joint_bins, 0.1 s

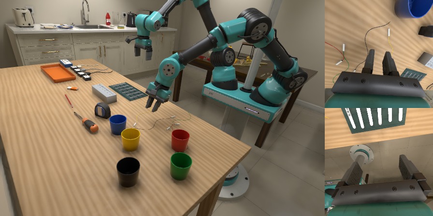R joints 15 18 108 -25 51 0, 508 -489 208, 0 0 -100, 0 -100 0, 94. L joints -30 63 77 -33 34 70, 744 -134 88, 30 -15 -94, 25 -94 24, 24. Camera 1240 378 489, -65 -58 -49, -70 70 9

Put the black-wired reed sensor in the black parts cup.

128 128 128 128 128 128 255 127 126 134 132 133 116 65
